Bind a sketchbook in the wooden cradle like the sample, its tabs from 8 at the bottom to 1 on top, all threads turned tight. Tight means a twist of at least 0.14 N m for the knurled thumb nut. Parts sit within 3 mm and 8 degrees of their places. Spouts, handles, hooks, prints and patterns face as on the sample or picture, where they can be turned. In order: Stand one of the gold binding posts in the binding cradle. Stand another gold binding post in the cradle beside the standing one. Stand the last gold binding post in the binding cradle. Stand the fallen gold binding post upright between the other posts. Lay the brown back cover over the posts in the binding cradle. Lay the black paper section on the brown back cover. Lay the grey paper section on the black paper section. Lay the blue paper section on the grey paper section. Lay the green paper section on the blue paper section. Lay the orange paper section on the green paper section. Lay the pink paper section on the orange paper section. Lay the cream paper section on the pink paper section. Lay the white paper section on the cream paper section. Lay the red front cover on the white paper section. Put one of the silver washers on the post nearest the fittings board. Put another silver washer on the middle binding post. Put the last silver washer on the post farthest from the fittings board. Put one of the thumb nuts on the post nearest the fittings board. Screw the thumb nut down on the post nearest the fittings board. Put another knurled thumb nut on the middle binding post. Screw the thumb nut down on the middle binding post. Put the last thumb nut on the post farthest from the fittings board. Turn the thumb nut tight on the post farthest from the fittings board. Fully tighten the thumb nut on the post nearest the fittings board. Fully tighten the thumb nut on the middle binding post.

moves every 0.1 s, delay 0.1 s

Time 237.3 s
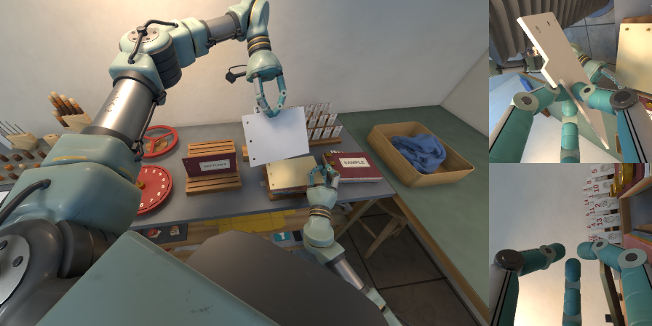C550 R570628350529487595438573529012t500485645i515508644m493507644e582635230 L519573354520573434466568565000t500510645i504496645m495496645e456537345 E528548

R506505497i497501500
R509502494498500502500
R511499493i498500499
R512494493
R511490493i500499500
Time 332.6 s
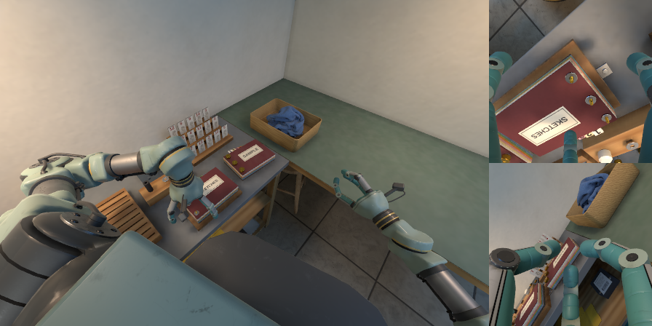C548 R582624348461502592510599502026t500479646i518510646m482511646e616612225 L459634326500600500421500439142t500579648i569460647m431460647e390586316 E528548

Lt500501499
L498498500t500491499i493504500m508505500
L495496503500502500500t500488499i489506500m511506500
L490494508500503500500t500488500i490506500m510506500
L486492512500505500500t500492500i491505500m510505500
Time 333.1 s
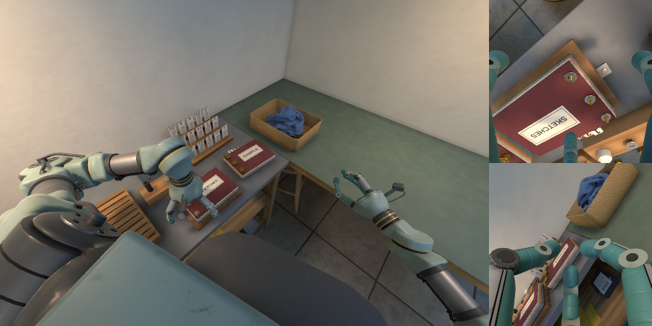C548 R586627346460502592510599502026t500479646i518510646m482511646e621614223 L462637323500600500421500439128t500572647i562464647m438464647e393587312 E528548

L482490517501507500500t500494500i490506500m510506500
L478488520501508500500t500495500i490506500m510506500
L475486523501509500500t500495500i490506500m510506500
L473486525500510500500t500493500i490506500m510506500
L472486525500510500500t500492500i490506500m510506500
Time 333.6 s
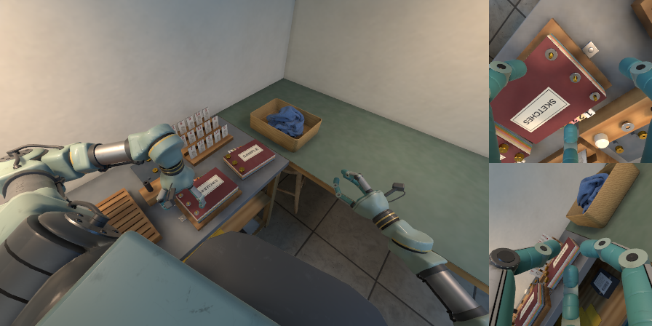C548 R582624348461502592510599502026t500479646i518510646m482511646e616612225 L450631333500600500415500447104t500563647i550471647m450471647e383576313 E528548

L472487526500510500500t500492500i490506500m510506500
L472488526500510500500t500492500i490506500m510506500
L472490526501510500500t500491500i490506500m510506500
L472492525501510500500t500491500i489506500m511506500
L472495525501510500500t500489500i489506500m511506500
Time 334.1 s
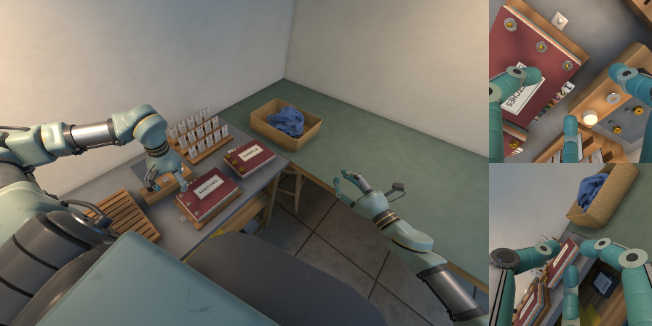C548 R582624348461502592510599502026t500479646i518510646m482511646e616612225 L439626345500600500408500461073t500551647i536479647m464480647e378561310 E528548

L472498525500510500500t500488500i489506500m511506500
L472500525500510500500t500488500i490506500m510506500
L472501525500510500500t500487500i495503500m505503500
L472502525501511500500t500487500i496502500m504502500
L471502525501511500500t500496499i497501499m502501499
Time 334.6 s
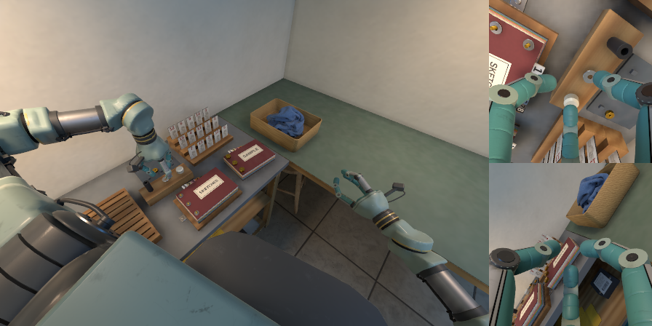C548 R582624348461502592510599502026t500479646i518510646m482511646e616612225 L426626357501600500403501476038t500532647i522488647m479488647e376552309 E528548

L471502525501510501500t500493497i488507495m511507495
L472503525500510501500t500496500i499501500m501500500
L473505525500510500500t500493499i494504498m506504498
L473507524500510500500t500488496i488507494m512507494
L473509523501510500500t500500501i504498501m496498501
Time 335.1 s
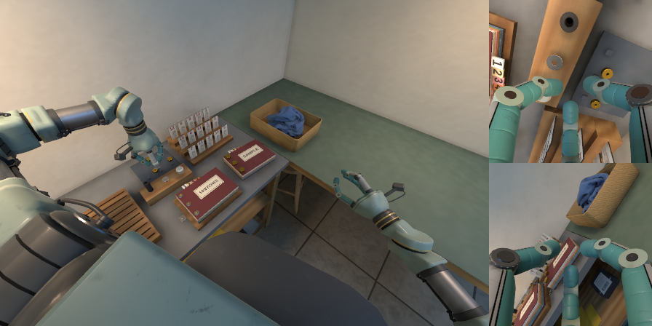C548 R582624348461502592510599502026t500479646i518510646m482511646e616612225 L415627368501600500401500490024t500523646i516491645m484491645e377556310 E528548

L474512522501510501500
L477515520501509501500t500506503
L481520517500507501500m495497502
L486525512500505500500
L492527507500504500500
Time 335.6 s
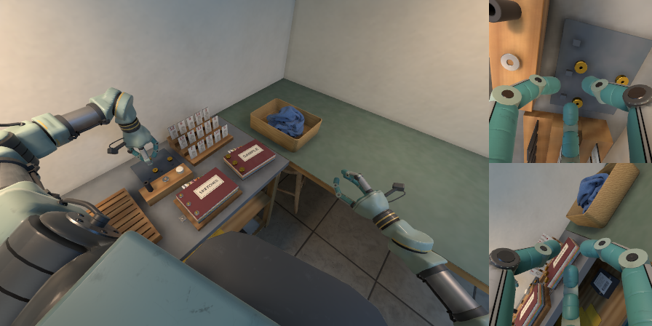C548 R582624348461502592510599502026t500479646i518510646m482511646e616612225 L404633378500600500400500503029t500523647i519489646m481489646e380565312 E528548

L495526503
L497522501
L499517499
L500511499
hold
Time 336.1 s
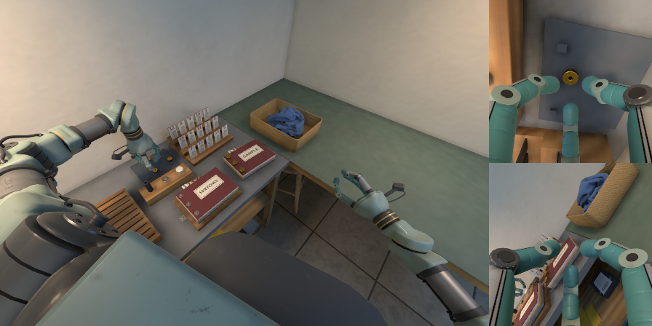C548 R582624348461502592510599502026t500479646i518510646m482511646e616612224 L402644380501600500400501507029t500523647i520489646m480489646e382572313 E528548

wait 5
L500498498
hold
hold
L501503498
L501508499501500501500
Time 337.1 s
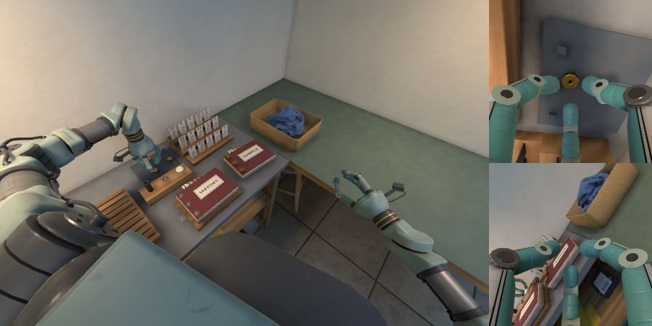C548 R582624348461502592510599502026t500479646i518510646m482511646e616612224 L402646380500600500400500507029t500523647i520489646m480489646e383573313 E528548

L501514499
L501516499
L501514498
L500510498
L500505498
